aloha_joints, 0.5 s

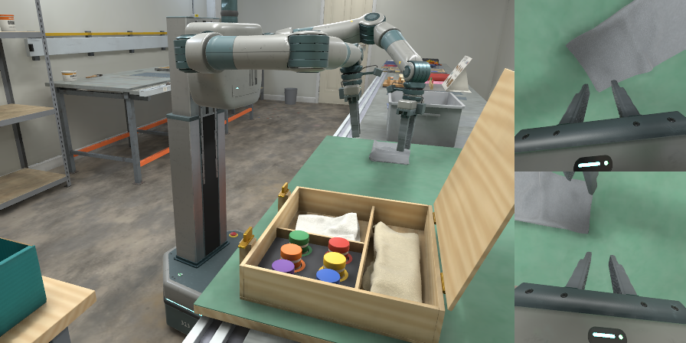R joints 93 10 -94 106 -98 85 -97, 543 62 113, 16 3 -99, 24 -97 1, 38. L joints 105 25 -125 82 -68 62 38, 689 165 59, -2 -6 -100, 16 98 -7, 48. Torso joints 668. Base. Camera 929 -1235 447, -49 80 -35, 85 52 1
[1.827, 0.430, -2.182, 1.435, -1.185, 1.083, 0.670, 0.38, 1.631, 0.180, -1.647, 1.855, -1.703, 1.477, -1.695, 0.30, 0.668, 0.000, 0.000, 0.000]

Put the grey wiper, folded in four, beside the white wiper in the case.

[1.782, 0.433, -2.181, 1.437, -1.240, 1.033, 1.042, 0.38, 1.604, 0.123, -1.673, 1.820, -1.781, 1.451, -1.644, 0.30, 0.668, 0.000, 0.000, 0.000]
